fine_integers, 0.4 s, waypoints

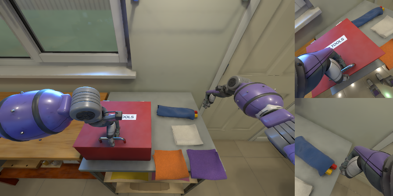R 568 -360 945, -20 20 -96, 98 4 -20, 0, tips 14 39 124, 22 48 125, 4 49 125, -13 51 121. L 307 133 1017, -41 -4 -91, -91 3 41, 25, tips 15 -27 124, 21 -67 125, 4 -67 125, -13 -67 122. Base. Head 0 42. Camera 86 0 1442, 74 0 -67, 0 -100 0
56756,-35952,94518,-20010,-20324,30,0,1393,3904,12377,2155,4819,12487,378,4901,12460,-1290,5139,12112,30718,13275,101665,19520,-19942,-3753,2472,1517,-2728,12439,2064,-6707,12495,391,-6692,12513,-1264,-6725,12183,0,0,0,-9,7312

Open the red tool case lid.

56750,-35963,94531,-20011,-20324,31,41,1425,4313,12245,2176,4943,12490,379,4884,12454,-1289,5174,12111,30581,13260,101344,19518,-19940,-3757,1592,1523,-3263,12427,2061,-6321,12482,394,-6204,12491,-1263,-6089,12183,0,-3,0,-10,7310
